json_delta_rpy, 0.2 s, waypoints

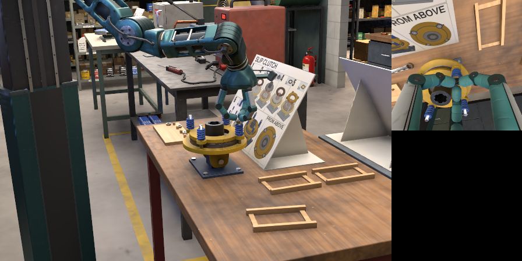R 521 293 151, 0 0 -100, 38 -92 0, 10, tips 0 -13 136, 12 7 137, -11 7 137. Base. Camera 1456 -641 529, -74 61 -29, 65 76 -4

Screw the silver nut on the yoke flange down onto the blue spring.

{"arm": {"position": {"x": 0.3, "y": 0.6, "z": -8.6}, "rotation": {"roll": 0.0, "pitch": 0.0, "yaw": 9.9}, "grip": 0.06, "thumb": {"thumb_x": 0.0, "thumb_y": -0.3, "thumb_z": 0.2}, "index": {"index_x": 0.0, "index_y": -0.2, "index_z": -0.3}, "middle": {"middle_x": -0.1, "middle_y": 0.1, "middle_z": -0.1}}, "base": {"forward": -0.7, "left": 0.0, "turn_left": 0.0}}
